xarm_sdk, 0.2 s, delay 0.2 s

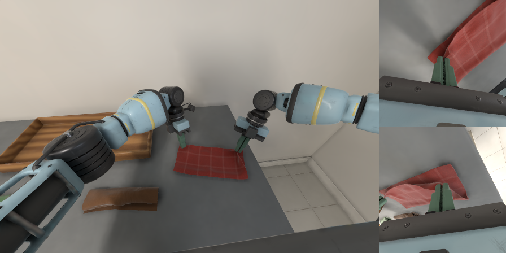R 487 -248 42, -25 34 -91, -48 -86 -19, 3. L 546 -26 32, -31 -14 -94, -86 -39 34, 2. Base. Head -7 45. Camera 167 -10 510, 71 -9 -70, -12 -99 0
right.set_servo_cartesian([487.4, -247.5, 42.3, -168.4, 22.1, -25.1])
right.set_gripper_position(20)
left.set_servo_cartesian([545.9, -25.9, 31.7, 160.1, 0.2, -65.5])
left.set_gripper_position(13)
base.move(0.0, 0.0, 0.0)
head.move(-6.9, 44.6)

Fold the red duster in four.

right.set_servo_cartesian([488.6, -248.9, 38.2, -174.7, 24.2, -43.0])
right.set_gripper_position(27)
left.set_servo_cartesian([546.9, -26.0, 31.9, 160.1, 0.3, -65.4])
left.set_gripper_position(21)
base.move(0.0, 0.1, 0.0)
head.move(-6.8, 44.7)
